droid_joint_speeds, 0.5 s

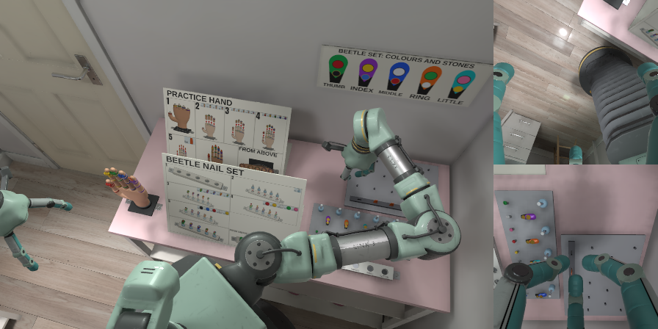R joints 97 130 -89 112 -132 120 -152, 90 -629 167, 2 1 -100, 5 -100 -1, 17, tips 0 -17 147, 15 9 147, -14 8 147. L joints 121 26 -90 96 -104 125 -61, 441 99 398, 0 0 -100, 0 -100 0, 142, tips 0 82 147, 71 -41 147, -71 -41 147. Torso joints 370. Base. Camera -131 -108 1149, 41 -28 -87, -68 -73 -8

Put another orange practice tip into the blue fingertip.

[-0.12, 0.19, -0.45, -0.38, 0.32, -0.81, -0.15, 0.88, 0.000, 0.000, 0.000, 0.000, 0.000, 0.000, 0.000, 0.000, 0.000, -0.01, 0.00, 0.00, 0.01, 0.00, -0.01, 0.01, 0.00, 0.000, 0.000, 0.000, 0.000, 0.000, 0.000, 0.000, 0.000, 0.000, 0.005, 0.000, 0.000, 0.000]
